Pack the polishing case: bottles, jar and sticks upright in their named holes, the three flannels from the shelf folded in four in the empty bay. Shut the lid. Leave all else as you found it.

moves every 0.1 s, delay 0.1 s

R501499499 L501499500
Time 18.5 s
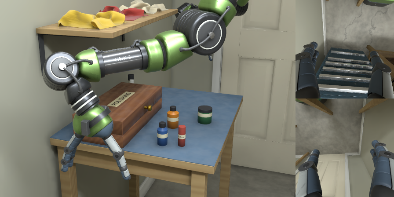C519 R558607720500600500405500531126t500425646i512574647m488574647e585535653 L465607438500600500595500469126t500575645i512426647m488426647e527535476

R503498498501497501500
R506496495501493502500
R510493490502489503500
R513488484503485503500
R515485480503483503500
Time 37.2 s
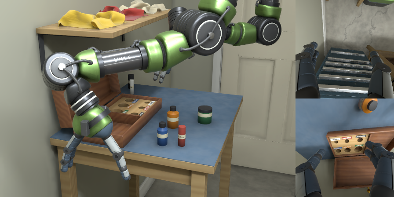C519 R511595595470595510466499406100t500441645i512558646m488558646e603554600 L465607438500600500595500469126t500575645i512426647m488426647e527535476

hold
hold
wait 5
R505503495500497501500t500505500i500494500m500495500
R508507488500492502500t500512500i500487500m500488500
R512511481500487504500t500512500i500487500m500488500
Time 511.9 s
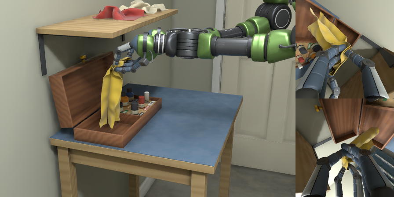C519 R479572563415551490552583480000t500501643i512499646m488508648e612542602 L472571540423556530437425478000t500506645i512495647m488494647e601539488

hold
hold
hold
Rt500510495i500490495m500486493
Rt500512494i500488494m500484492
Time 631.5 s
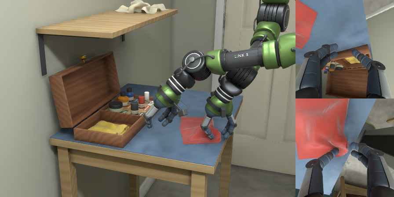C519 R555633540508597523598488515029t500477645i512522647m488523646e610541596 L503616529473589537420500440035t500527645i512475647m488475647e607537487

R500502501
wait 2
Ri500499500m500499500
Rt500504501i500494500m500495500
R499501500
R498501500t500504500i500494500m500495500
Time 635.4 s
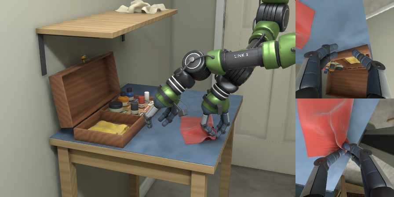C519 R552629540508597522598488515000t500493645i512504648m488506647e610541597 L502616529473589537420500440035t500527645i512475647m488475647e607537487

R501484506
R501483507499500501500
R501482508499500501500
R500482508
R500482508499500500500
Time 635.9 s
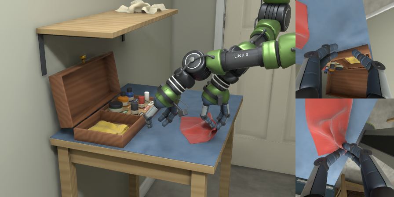C519 R552622543507598520598489516000t500493645i512504648m488506647e613542602 L503616529473589537420500440035t500527645i512475647m488475647e607537487

R499483508
R498483509499500501500
R497484510 L505499499502500501500
R496484510500500501500 L510499498503499502500
R495485510 L516500496504499504500
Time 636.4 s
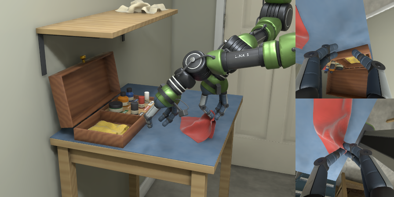C519 R551615546507598519598490516000t500493645i512504648m488506647e616542606 L504616529472588539420501440035t500527645i512475647m488475647e608537487

R495485511501500501500 L520500496505499505500
R495485511 L523500495506499505500
R494485511501499501500 L523500495507498505500
R494485510501499501500 L523500495507498505500
R494486510501499501500 L523500495506498505500
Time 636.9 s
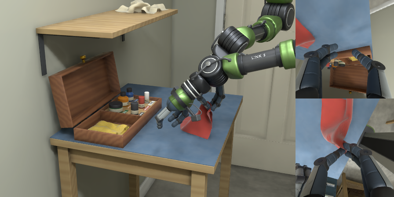C519 R548608551505598520598491516000t500493645i512504648m488506647e618542608 L512616527465582545421500438035t500527645i512475647m488475647e618533483

R494486511 L523500495506499505500
R494486511501500501500 L522500495506499505500
R494486510 L521501495506499505500
R494487509501500502500 L519501496505499504500
R495490508 L517500497505499503500
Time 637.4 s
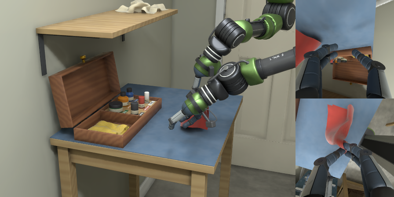C519 R545602555504598521598492516000t500493645i512504648m488506647e620542609 L522616525458575551422500437035t500527645i512475647m488475647e625528479

R497492506 L513500498504499502500
R498495504 L509500499
hold
hold
hold
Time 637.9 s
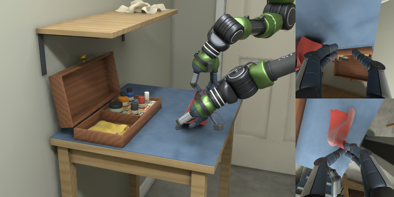C519 R544600557503598522598493516000t500493645i512504648m488506647e620542609 L525616525456572553423500436035t500527645i512475647m488475647e628526478

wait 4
R501498500500502500500 L502499500
R500497500499504500500 L504497500500501500500
R500495500498507500500 L506496500
R499493500498508501500 L508495500499502500500
R499492499498510501500 L510494500499502500500
R500492499498510501500 L510494500499503500500
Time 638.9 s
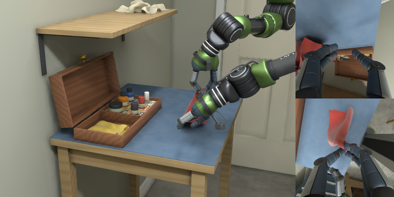C519 R544598557504598519599494509000t500493645i512504648m488506647e620542608 L527615525457573554422500437035t500527645i512475647m488475647e629525476

R499493499498510501500 L510494500
R500493500498510500500 L510494500500502500500
R499493499498511500500 L509494500500502500500
R500492500498511500500 L509494500499502499500
R499492500498511501500 L510495500499503499500
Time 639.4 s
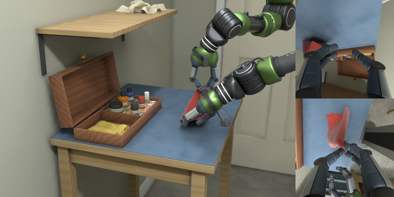C519 R543595556506599515600495493000t500493645i512504648m488506647e618542607 L531613525459573555420500440035t500527645i512475647m488475647e632522473

R499492500498510501500 L510494500
R500493499498510501500 L510494500500502500500
R500493499498510500500 L510494500500502500500
R500493499498510500500 L509495500499502500500
R499493500498509500500 L508495500499502500500
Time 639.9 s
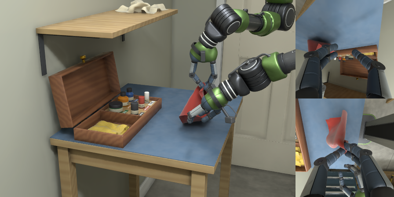C519 R543592556508599511597495478000t500493645i512504648m488506647e617542606 L535610524462574555418500443035t500527645i512475647m488475647e633520468

R499494500499507500500 L506496500
R500496500499506500500 L505497500
L504498500500501500500
L502499501
hold
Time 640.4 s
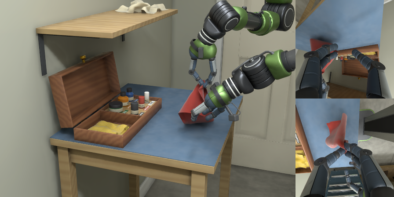C519 R543590555508599508595495469000t500493645i512504648m488506647e616542605 L538609524463574556417500444035t500527645i512475647m488475647e633518465

hold
hold
hold
R499497502499502501500 L500497501
R498494503499504502500 L500495502500501500500
R496490504498507502500 L500492503
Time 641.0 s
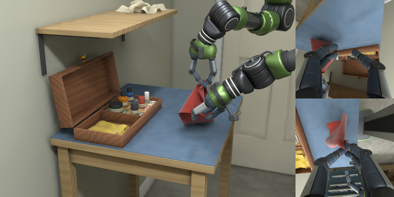C519 R543590555508599508594495468000t500493645i512504648m488506647e617542605 L538608524463574556417500445035t500527645i512475647m488475647e633518465

R495488505498509503500 L499490503501502500500
R494487506498510503500 L499488504
R494487506498510503500 L499487504501502501500
R494487506498510503500 L500488504501502501500
R494486505498510503500 L499488504501502501500
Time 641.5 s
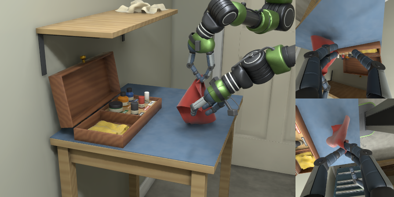C519 R540585557505600504589498455000t500493645i512504648m488506647e616542605 L537604526464574557415500447035t500527645i512475647m488475647e636517467

R494486505498511503500 L499488504501502500500
R494487505498511502500 L499488504501502500500
R494487506498510502500 L499488504501502501500
R494487506498510503500 L499488504501503501500
R494486506498510503500 L499488504
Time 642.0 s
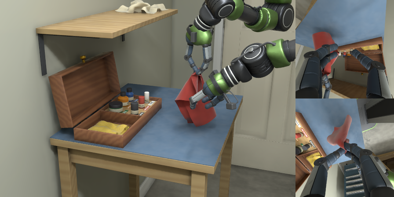C519 R537579559501600500581499442000t500493645i512504648m488506647e615542604 L537599527465572560414500449035t500527645i512475647m488475647e639516470

R494486505497510503500 L499488504501502500500
R494487505497510503500 L499488504501502500500
R494487505498511503500 L499488504501502501500
R494487506498511503500 L499489504501502501500
R494487506498510503500 L500489504500502501500
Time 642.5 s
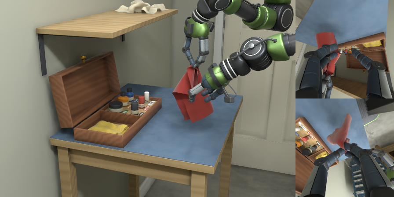C519 R535573561496600496571500430000t500493645i512504648m488506647e614542603 L536594529467572561412500452035t500527645i512475647m488475647e641515472

R495488505498509502500 L500489503500502500500e505498507
R495488504498509502500 L500490503501502500500e506498509
R496490504498507502500 L499491503e505499510
R497492503499506502500 L500493503e503499505
L500496502500501500500
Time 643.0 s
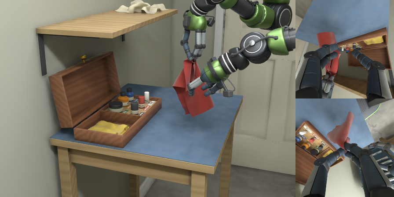C519 R532568563492600494562500421000t500493645i512504648m488506647e612542602 L536590530468571563411500455035t500527645i512475647m488475647e642514474

R500498501 L500498501
hold
hold
hold
hold
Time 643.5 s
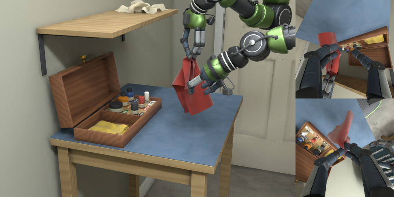C519 R532568564491599494560501420000t500493645i512504648m488506647e612542601 L536589530469571563411500455035t500527645i512475647m488475647e642514474

hold
hold
hold
hold
hold
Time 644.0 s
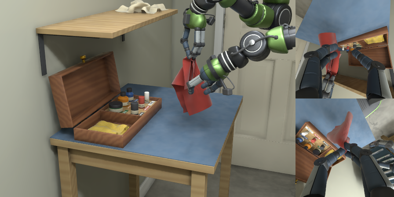C519 R532568564491599494560501420000t500493645i512504648m488506647e612542602 L536589530468571563411500455035t500527645i512475647m488475647e642514474

hold
hold
hold
hold
hold
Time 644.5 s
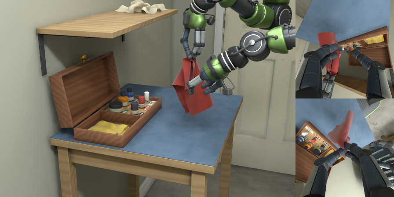C519 R532568564491599494560501420000t500493645i512504648m488506647e612542602 L536589530468571563411500455035t500527645i512475647m488475647e642514474

hold
hold
hold
hold
hold
